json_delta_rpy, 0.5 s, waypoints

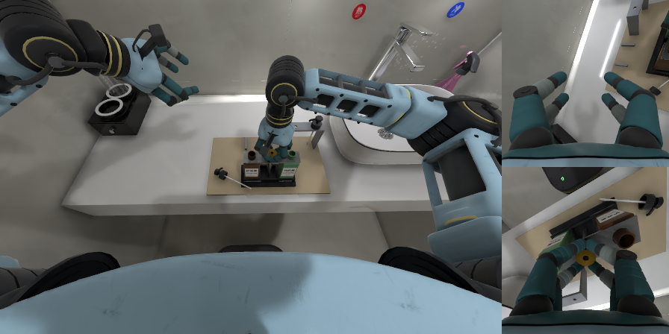R 401 -67 159, 0 0 -100, 42 91 0, 0, tips 19 -5 130, 19 7 130, -19 11 131, -19 -9 131. L 501 154 327, 62 -44 -64, -78 -31 -54, 51, tips 19 34 131, 19 -34 131, -19 -34 131, -19 34 131. Camera 120 0 564, 50 -1 -86, -2 -100 0

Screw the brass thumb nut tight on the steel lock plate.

{"right": {"position": {"x": 0.2, "y": 0.1, "z": -0.7}, "rotation": {"roll": -0.1, "pitch": 0.1, "yaw": -63.3}, "thumb": {"thumb_x": 0.1, "thumb_y": 7.1, "thumb_z": -4.1}, "index": {"index_x": 0.0, "index_y": -12.2, "index_z": -6.2}, "middle": {"middle_x": 0.0, "middle_y": -15.0, "middle_z": -7.0}, "ring": {"ring_x": 0.0, "ring_y": 15.5, "ring_z": -7.3}}, "left": {"position": {"x": -0.1, "y": 0.1, "z": 0.0}, "thumb": {"thumb_x": 0.0, "thumb_y": 0.2, "thumb_z": 0.0}, "index": {"index_x": 0.0, "index_y": 0.5, "index_z": 0.2}, "middle": {"middle_x": 0.0, "middle_y": 0.5, "middle_z": 0.2}, "ring": {"ring_x": 0.0, "ring_y": -0.8, "ring_z": -0.6}}}
